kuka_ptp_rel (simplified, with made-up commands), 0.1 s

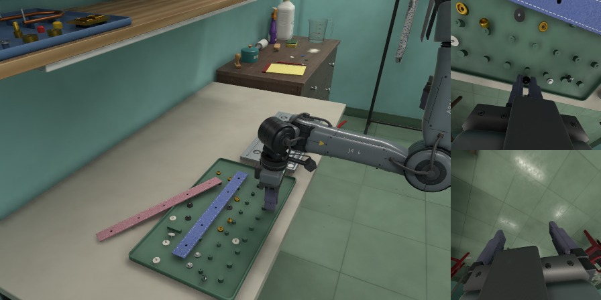R joints 17 1 3 84 -1 -101 -2, 527 -268 71, 0 0 -100, 0 -100 0, 94. L joints -14 1 49 105 59 -104 -50, 150 560 36, 0 -1 -100, 83 -56 0, 15. Torso joints 505. Base. Camera -502 835 627, 83 -19 -52, -23 -97 -1

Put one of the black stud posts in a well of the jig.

L: PTP_REL {A1 -0.30, A2 -1.79, A3 -0.33, A4 2.76, A5 0.69, A6 2.73, A7 -0.38}
L: GRIP(8.6)
